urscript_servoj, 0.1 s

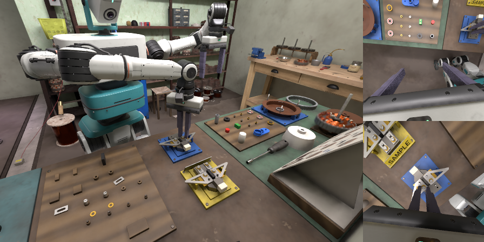R joints 99 -8 -100 72 -78 82 -37, 432 109 42, 0 0 -100, -90 -43 0, 16. L joints 146 82 -113 116 -69 116 -143, 315 401 219, 0 0 -100, 0 -100 0, 128. Torso joints 333. Base. Camera 832 -282 444, -62 59 -52, 68 74 2
servoj([1.7211, -0.1417, -1.7505, 1.2485, -1.3666, 1.4323, -0.6488]) # right
rq_move(224) # right
servoj([2.5415, 1.4379, -1.9742, 2.0199, -1.1975, 2.0163, -2.4997]) # left
rq_move(0) # left
set_torso([0.333])
set_base([0.000, 0.000, 0.0000])

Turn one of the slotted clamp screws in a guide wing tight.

servoj([1.7040, -0.1285, -1.7261, 1.2687, -1.3958, 1.4487, -1.0886]) # right
rq_move(206) # right
servoj([2.5417, 1.4388, -1.9742, 2.0201, -1.1978, 2.0164, -2.5003]) # left
set_base([0.000, 0.000, -0.0002])
